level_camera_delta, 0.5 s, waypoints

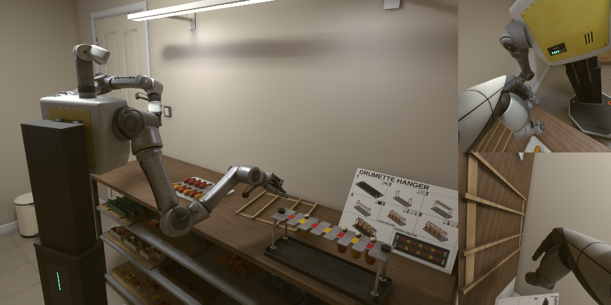R 255 535 1237, 83 56 -3, 6 -4 100, 16, tips 15 28 135, 16 74 136, 7 47 80, -11 44 71. L -372 303 1455, 0 100 0, -26 0 96, 35, tips 14 -25 134, 25 -77 136, 7 -76 135, -11 -44 71. Base. Camera 691, 0 27 96, 100 -2 0

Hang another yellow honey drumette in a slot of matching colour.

R392542583501454551501t500500500i500500500m500500500r500500500 L500500500t500500500r500500499 B500500500
